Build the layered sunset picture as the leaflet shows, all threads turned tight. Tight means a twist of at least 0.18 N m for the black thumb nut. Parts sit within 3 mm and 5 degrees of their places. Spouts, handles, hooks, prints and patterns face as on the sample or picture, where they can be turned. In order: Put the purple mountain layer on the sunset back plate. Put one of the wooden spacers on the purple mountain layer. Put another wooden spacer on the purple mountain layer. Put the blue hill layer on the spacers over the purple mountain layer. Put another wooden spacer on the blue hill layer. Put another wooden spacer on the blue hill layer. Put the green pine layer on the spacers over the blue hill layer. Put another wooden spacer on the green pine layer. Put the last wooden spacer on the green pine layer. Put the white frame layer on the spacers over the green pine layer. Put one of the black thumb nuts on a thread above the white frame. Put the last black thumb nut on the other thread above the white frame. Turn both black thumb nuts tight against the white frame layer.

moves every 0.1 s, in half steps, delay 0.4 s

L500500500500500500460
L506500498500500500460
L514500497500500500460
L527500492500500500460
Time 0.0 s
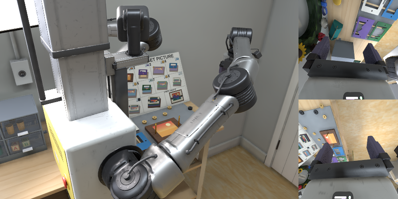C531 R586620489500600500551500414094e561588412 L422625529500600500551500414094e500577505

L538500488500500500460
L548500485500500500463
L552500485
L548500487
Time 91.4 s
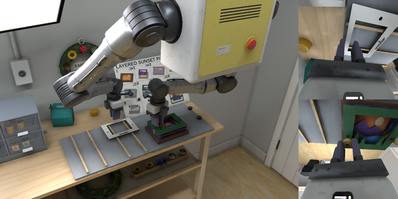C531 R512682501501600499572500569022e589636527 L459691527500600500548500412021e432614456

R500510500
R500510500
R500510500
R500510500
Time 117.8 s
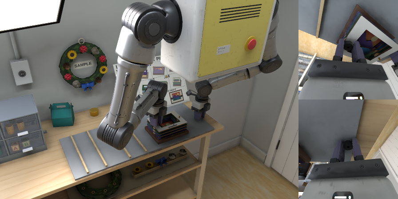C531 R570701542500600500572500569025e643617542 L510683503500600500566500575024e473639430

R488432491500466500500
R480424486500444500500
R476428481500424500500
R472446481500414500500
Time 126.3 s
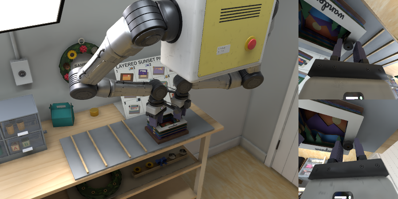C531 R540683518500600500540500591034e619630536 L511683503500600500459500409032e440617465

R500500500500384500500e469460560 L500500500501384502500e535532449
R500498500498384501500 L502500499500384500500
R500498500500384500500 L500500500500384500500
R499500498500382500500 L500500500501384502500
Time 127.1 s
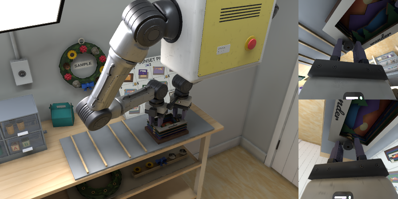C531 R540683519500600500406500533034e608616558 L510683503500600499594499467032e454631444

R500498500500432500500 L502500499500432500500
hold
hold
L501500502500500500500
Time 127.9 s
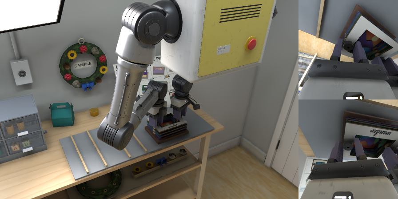C531 R540683518500600500434500425034e595604570 L510683503500600500566500575032e473639430

R500500500500556500500 L500500500500558500500e456486525
R500500500500594500500 L500500500500596500500
R500500500500614500500 L500500500500612500500
R500500500500618500500 L500500500499616498500
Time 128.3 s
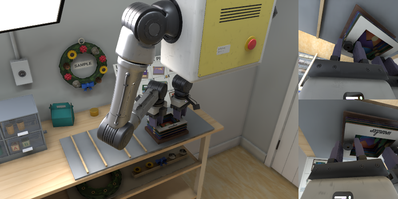C531 R540683518500600500433500426029e595604570 L510683503500600500567500574032e473639430

R500500500498618501500 L500500500499618498500
R500500500498616501500e535536457 L500500500500616500500
R500500500500616500500 L500500500500616500500
R500500500500616500500 L500500500499616498500
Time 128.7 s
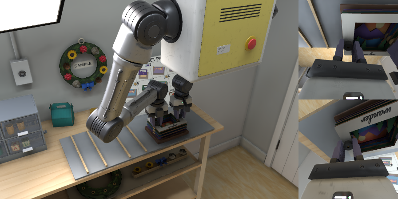C531 R540683519500600500402500478024e603611564 L510683503499600500598501522024e462635437

R499500498500616500500 L500500500499616498500e458462560
R500500500500616500500 L500500500498616501500
R500500500498616501500 L500500500498616501500
R502500499498616501500 L500500500497616499500
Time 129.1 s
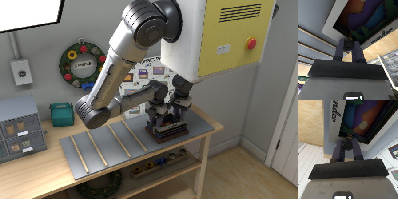C531 R540683519500600500421500561024e611619554 L510683503500600500579501438024e450629448

R501500497498616501500 L500500500497616499500
R499500498498616501500e514528433 L500500500498618501500
R499500498498616501500 L499500498498618501500
R499500498498618501500 L500500500498616501500
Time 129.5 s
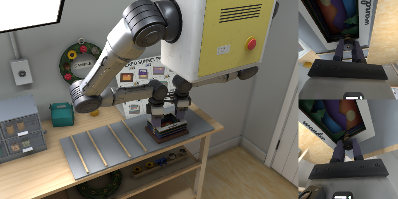C531 R540683519500600500497500600024e618628542 L510683503500600500503500400024e442620461

R499500498498618501500 L499500498498616501500
R499500498498608501500e499520422 L499500498498608501500
R499500498498566501500 L498500501498568501500
R500500500500524500500 L498500501
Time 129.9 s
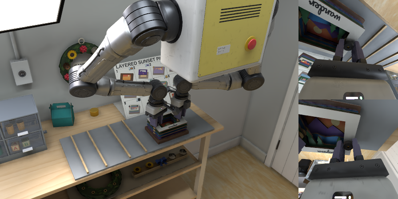C531 R540683519500600500575500566024e621634526 L511683503500600500424500435024e438611473

hold
hold
R500500500500496500510 L500500500501498502510
R500500500500494500509 L500500500501496502509
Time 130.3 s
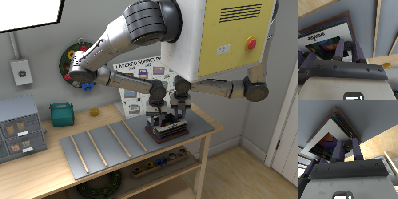C531 R540683519500600500600500498024e621638510 L511683503500600500400500503024e438603485

R500500500500492500500 L500500500500494500500
R500500500500484500500 L500500500500484500500
R500500500501446502500 L500500500500446500500
R497500499501406502500 L500500500500406500500
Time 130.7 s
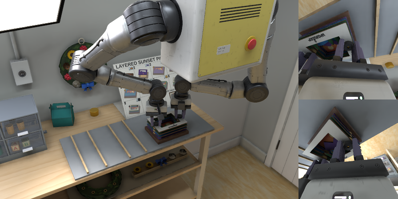C531 R540683519500600500600500498024e621638511 L511683503500600500400500502024e438603485

R498500501500388500500e497474586 L500500500500386500500
R500500500500384500500 L500500500501382502500
R501500502500384500500 L500500500501382502500
R502500499500384500500 L502500499500384500500
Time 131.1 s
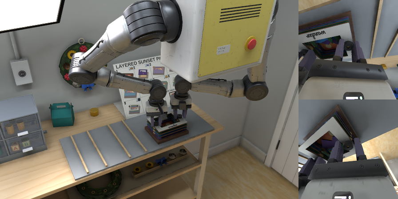C531 R540683518500600500598500518033e622637515 L510683503500600500402500483027e438605481

R500500500500384500500 L500500500500384500500e517538447
R500500500500384500500 L500502500500384500500
R500500500500384500500 L500500500501384502500
R500500500499384498500e470462562 L499500498501384502500
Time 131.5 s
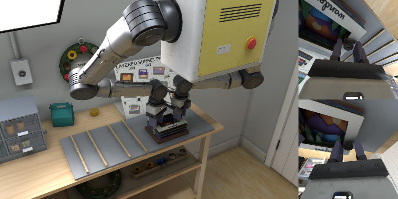C531 R540683519499600500550500587033e620632532 L511683503500600500450500413033e440615468

R498498501500384500500 L500500500502384499500
R498498501500384500500 L501500502502384499500
R501500497500382500500 L502500499500384500500
R500500500500384500500 L502500499500384500500
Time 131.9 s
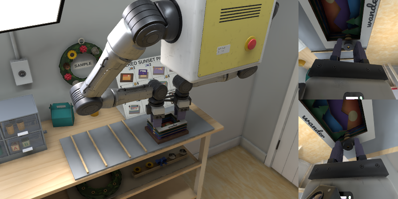C531 R540684518499600500465500594033e616625546 L510683503500600500535500406033e445624456

R498500501500384500500 L500500500501384502500e553528453
R500500500500384500500 L500500500501384502500
R500498500500384500500 L500500500500384500500
R500498500500392500500 L502502499500392500500
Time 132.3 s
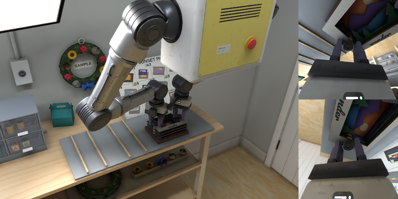C531 R540684518500600500405499533033e608616558 L511683503500600500594500467033e454631444

R500500500500432500500 L500502500501432502500
R501500502499476498500 L500500500501476502500
hold
hold
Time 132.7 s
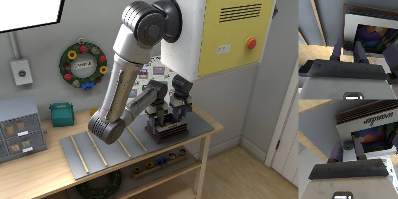C531 R540684518499600500414500448033e599607567 L510683503500600500586500552033e467637433

R500500500500506500483 L500500500500508500483
R500500500500518500500 L500500500500520500500
R499500498500558500500 L498500501500556500500e456488525
R499500498500596500500 L500500500499596498500
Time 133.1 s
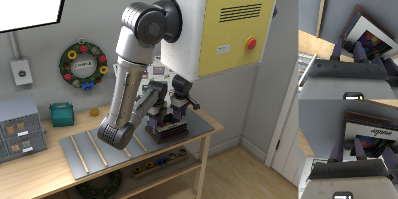C531 R540683519500600500434500425033e594604570 L510683503500600500566500575033e473639430

R500500500500614500500 L498500501499614498500
R500500500500616500500 L501500502500618500500
R500500500500616500500e539538460 L501500502500618500500
R499500498500618500500 L502500499499616498500
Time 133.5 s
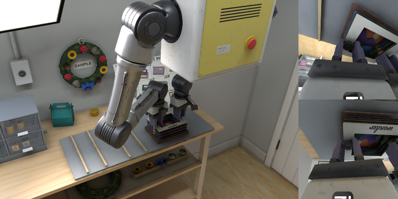C531 R540683519500600500420500440025e597606568 L511683503500600500580500560025e469638432

R497500499500618500500 L502500499499616498500
R499502498500616500500 L502500499499616498500e455462559
R497500499500616500500 L502500499497618499500
R497500499500616500500 L502500499498618501500
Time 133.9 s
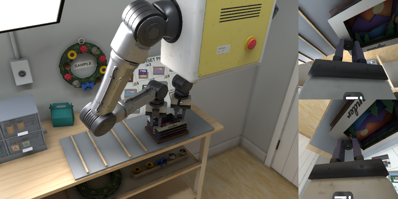C531 R540683519500600500402500522025e607615560 L510683503499600500597501478024e455632443

R497500499498616501500 L502500499499616498500
R497500499498616501500 L502500499497616499500
R497502499498616501500e517532436 L502500499498616501500
R497502499498616501500 L502500499498616501500
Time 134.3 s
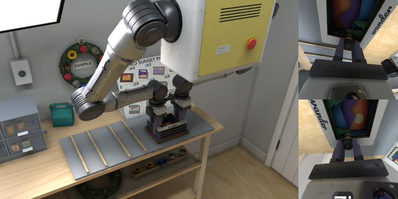C531 R540683519500600500455500589025e615623548 L510683503500600500545500411024e445624455

R497500499498618501500 L499500498498616501500
R497500497498618501500 L499500498498616501500
R499500496498616501500e502524418 L499500498498618501500
R499502498500608500500 L499500498498610501500
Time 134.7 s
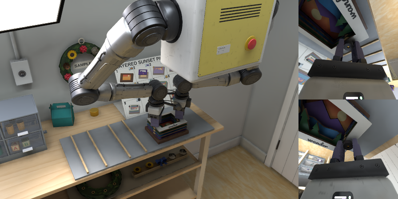C531 R540683519500600500549500587025e621632531 L510684503500600501450500413024e439614470

R500502500500568500500 L498500501498568501500
R500502500500524500500
hold
hold
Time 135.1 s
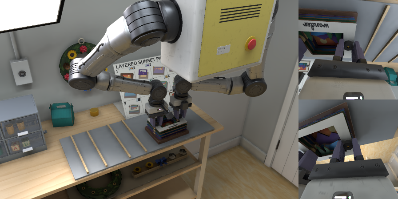C531 R540683519500600500596500528025e621637517 L511684503500600500404500473024e438607480

R500502500500496500510 L498500501501496502510
R500500500500494500508 L498500501501494502508
R500500500500492500500 L498500501500492500500
R500500500500482500500 L498500501500484500500
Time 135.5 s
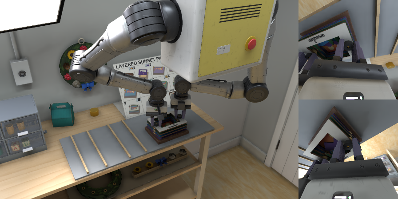C531 R540684519500600500600500497025e621639510 L511684503500600500400500503024e438603485

R498500501501444502500 L498500501501446502500
R498500501501406502500 L500500500500404500500
R500500500500388500500e498474588 L502500499500386500500e503542444
R500500500500384500500 L500500500500384500500
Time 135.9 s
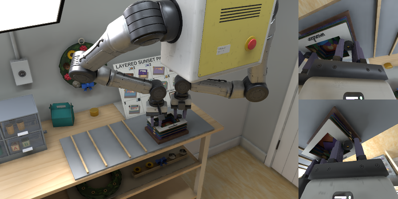C531 R540684519500600500600500501033e621638511 L511684503500600500400500499024e438603484

R501500502500382500500 L499500503500384500500
R499500498500382500500 L499500498500384500500
R499500498499384498500 L499500498501384502500
R500500500499384498500 L500500500501384502500
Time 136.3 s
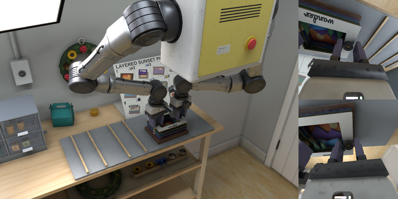C531 R540684518500600500576500565033e621635524 L511683503500600500424500435032e438610475

R501500502498384501500e475462567 L501500502500384500500
R501500502498384501500 L502500499500384500500
R500498500500384500500 L500500500500382500500
R499500498500384500500 L502502499500384500500
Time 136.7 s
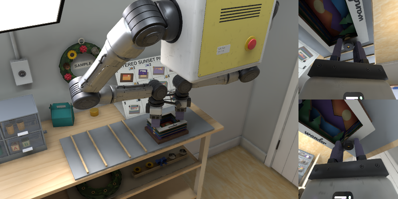C531 R540684518500600500486500599033e617627543 L510683503500600500513500401032e443622459

R499500498500384500500 L500502500501384502500e544532452
R500500500500384500500 L500500500501384502500
R500498500500384500500 L500498500501384502500
R500498500500384500500 L502500499500384500500
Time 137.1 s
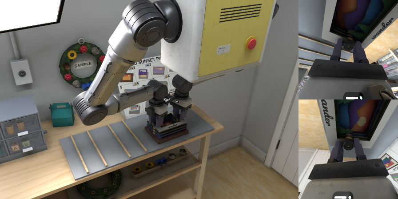C531 R540684518500600500421500562033e612620553 L510683503500600500579499438032e449628450

R498500501500384500500 L501500502502384499500
R500500500500390500500e447454536 L500500500501392502500e564520460
R500500500500432500500 L502500499501432502500
R501500502500476500500
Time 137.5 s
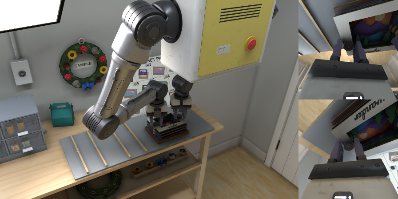C531 R540684518500600500402500479033e604612563 L510683503500600499598500521032e460635439

L499500498500498500500
hold
R500500500500502500484 L500500500500502500484
R500500500500508500500 L500500500500506500500
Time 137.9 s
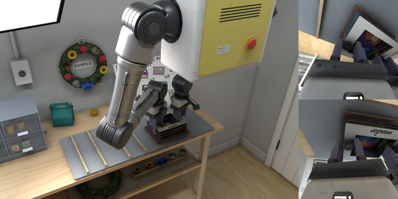C531 R540684519500600500434500425033e594604570 L511683503500600500566500575032e472639430

R500500500500520500500 L500500500500518500500
R498500501500556500500 L501500502500556500500
R498500501500594500500 L501500502500596500500
R500500500498614501500 L499500503500614500500
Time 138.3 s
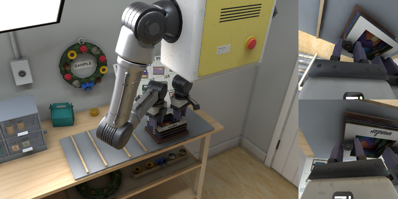C531 R540684518500600500434500425033e594604570 L510683503500600500567500574032e472639430

R499500498498618501500 L500500500499616498500e432470553
R499500498500616500500 L500500500499616498500
R500500500500616500500 L500500500500618500500
R500500500500616500500 L500500500500616500500
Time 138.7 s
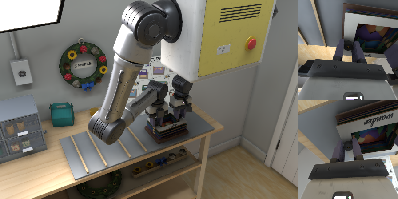C531 R540684519500600500405500467024e599608566 L510683503499600500595501532025e465637435

R500500500500618500500 L500500500499616498500
R500500500500618500500e529534451 L500500500499616498500
R500500500498616501500 L500500500498616501500
R500500500498616501500 L500500500498616501500
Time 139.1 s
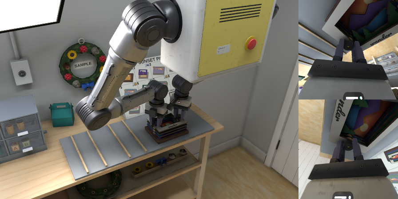C531 R540684519500600500415500552024e609618557 L510683503500600500585500447024e452630446

R501500497498616501500 L500500500497618499500e474456563
R501500497498616501500 L500500500497616499500
R500500500498616501500 L500500500498616501500
R499500498498616501500 L499500498498616501500
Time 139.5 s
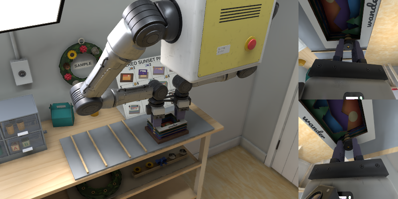C531 R540684519500600500486500599024e616625545 L510684503500600500514500401024e444623457

R499500498498616501500e507526425 L499500498498616501500
R499500498498616501500 L499500498498616501500
R500500500498608501500 L500500500498610501500
R499500498500568500500 L499500498498568501500
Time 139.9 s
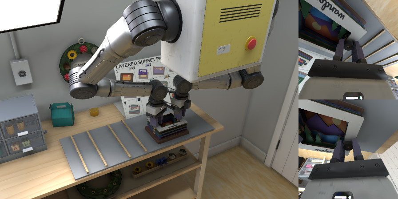C531 R540684519500600500568500574024e621632530 L511684503500600501432500426024e439614470

R499500498500524500500 L499500498499524503500
hold
hold
R500500500500498500510 L498500501501498502510
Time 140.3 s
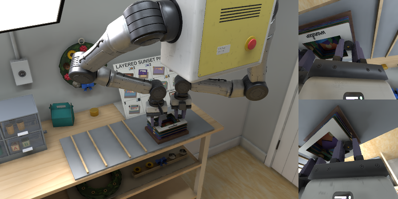C531 R540684519500600500600500502024e621638513 L511684503500600500400500499024e438604483

R500500500500496500509 L498500501500496500508
R500500500500492500500 L498500501501492502500
R500500500500484500500 L500500500501482502500
R500500500500446500500 L500500500500446500500
R497498499501406502500e502480576 L501500502500406500500
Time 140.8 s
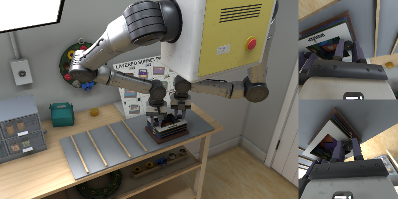C531 R540684518500600500600500498024e621638511 L511684503500600500400500503024e438603485

R500498500501386502500 L501500502500388500500
R502500499500384500500 L500500500500384500500
R499500498499384498500 L499500498500384500500
R500500500499384498500 L500500500501384502500
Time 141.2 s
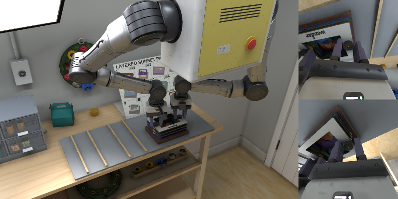C531 R540684518500600500598500518033e621637515 L510684503500600500402500482032e438605482

R501500502500384500500 L500500500501382502500e519538448
R500500500498384501500 L502502499500382500500
R499500498498384501500e473464565 L500502500500384500500
R500500500500384500500 L500500500500384500500
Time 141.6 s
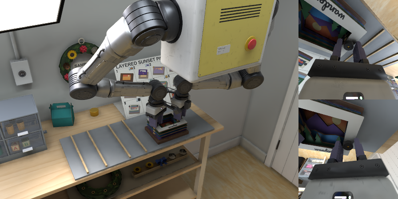C531 R540684518500600500550500587033e620632532 L510684503500600500449500414032e439615468

R501500502500384500500 L500500500500384500500
R500500500500382500500 L500500500501384502500
R500498500500382500500 L502500499501384502500
R500498500500384500500 L502500499500384500500
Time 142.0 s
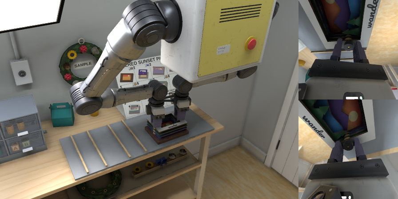C531 R540684518500600500465500594033e615625547 L510684503500600500535500406032e444623456

R497500499500384500500 L500500500500384500500
R499500498500384500500e450454544 L501500502501384502500e558526453
R500500500500384500500 L500500500501384502500
R501500502500392500500 L500500500501392502500
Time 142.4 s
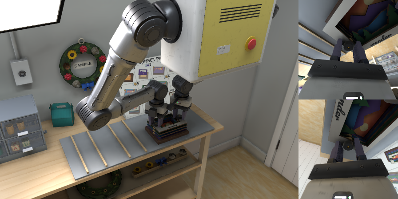C531 R540684518500600500402500522033e606614561 L510684503500600499597500478032e457633441

R500500500500432500500 L502502499501432502500
L500500500
hold
hold
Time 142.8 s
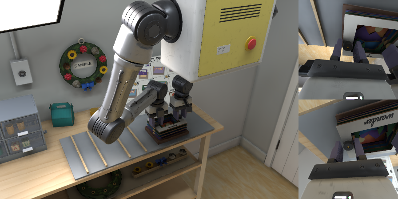C531 R540684518500600500420500439033e595605569 L510684503500600499580500560032e471638431

R500500500500506500483 L500500500502506499484
R500500500500518500500 L500500500500518500500
R500500500500558500500 L500500500500558500500
R500500500500596500500 L501500502499596498500e434480541
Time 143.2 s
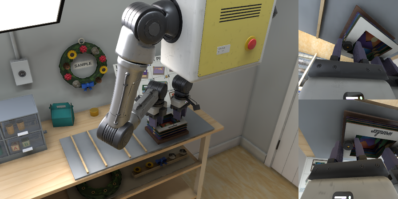C531 R540684518500600500434500425033e593604570 L510684503499600500566501575032e473639430

R500500500500614500500 L501500502499614498500
R500500500500616500500 L501500502499618498500
R500500500498616501500 L500500500499618498500
R499500498498616501500 L500500500499618498500
